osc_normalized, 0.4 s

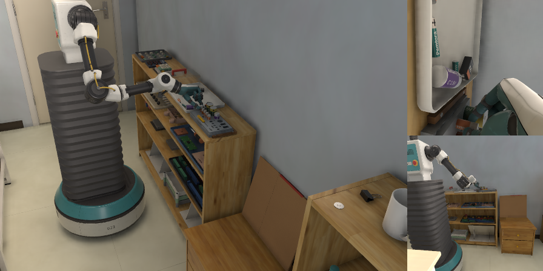R 474 -488 923, 40 -66 -64, 88 48 6, 2, tips 16 34 125, 16 57 126, 7 45 65, -10 42 57, -21 42 52. Base. Camera -224 -2002 1723, 37 78 -50, 91 -42 3

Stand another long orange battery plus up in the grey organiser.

[-0.001, 0.004, -0.009, 0.000, 0.000, 0.000, 1.00, 0.000, 0.000, 0.000, 0.000, 0.000, 0.000, 0.000, 0.000, 0.000, 0.000, 0.000, 0.000, 0.000, 0.000, 0.000, 0.000, 0.000, 0.000]
